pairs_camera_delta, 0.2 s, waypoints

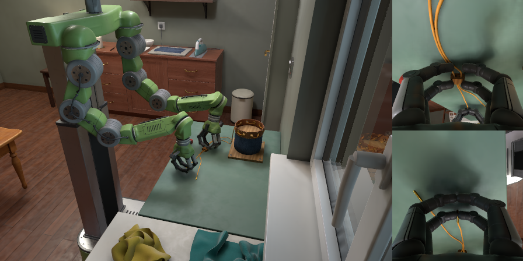R -53 182 1369, 2 86 51, -84 -26 47, 0, tips 19 -7 131, 18 6 131, -18 7 130, -18 -8 131. L 59 90 1531, -19 94 30, 72 34 -60, 12, tips 19 14 131, 18 -14 131, -18 -14 131, -18 15 130. Base. Camera 1638, 0 -87 -49

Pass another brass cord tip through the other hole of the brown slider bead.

R: position x=-10 y=+15 z=-25 rotation rx=+0.1 ry=+1.6 rz=+0.8 thumb thumb_x=+0 thumb_y=+1 thumb_z=-1 index index_x=+0 index_y=-4 index_z=-2 middle middle_x=+0 middle_y=-3 middle_z=-2 ring ring_x=+0 ring_y=+2 ring_z=-2 | L: position x=-1 y=+2 z=+1 rotation rx=+0.2 ry=+0.1 rz=-0.1 grip=+1 thumb thumb_x=+0 thumb_y=-1 thumb_z=+0 index index_x=+0 index_y=+0 index_z=+0 middle middle_x=+0 middle_y=-1 middle_z=+1 ring ring_x=+0 ring_y=+1 ring_z=+0 | base forward=+0 left=+0 turn_left=+0.0
